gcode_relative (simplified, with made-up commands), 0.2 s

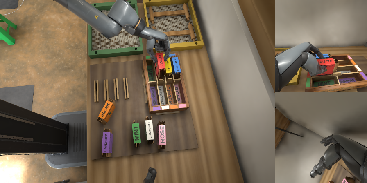R 530 -241 336, 75 66 1, 64 -72 -26, 96, tips 17 -13 122, 29 106 124, 6 107 125, -18 107 121. L 596 188 136, 15 -59 -79, -98 -20 -5, 11, tips 16 -27 123, 25 -63 124, 6 -45 64, -14 -42 57. Camera 471 -152 722, 3 34 -94, 99 -10 0

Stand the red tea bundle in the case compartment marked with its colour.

T2 G91 G1 X-2.4 Y0.6 Z-23.3 A0.1 B-2.0 C0.0 S0.0
